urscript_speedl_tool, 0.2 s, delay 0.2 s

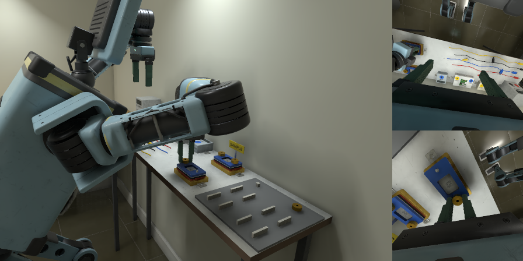R -18 351 830, 0 100 0, -97 0 -23, 23. L -191 119 980, 0 100 0, -54 0 84, 110. Base. Camera 402, 2 29 96, 100 -5 0

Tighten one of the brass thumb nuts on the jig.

speedl(in_tool([-0.003, 0.003, 0.000, -0.01, 0.00, 2.11]), a=5) # right
rq_move(210) # right
speedl(in_tool([0.000, 0.000, 0.000, 0.00, 0.00, 0.00]), a=5) # left
rq_move(0) # left
set_base([0.000, 0.000, 0.00])
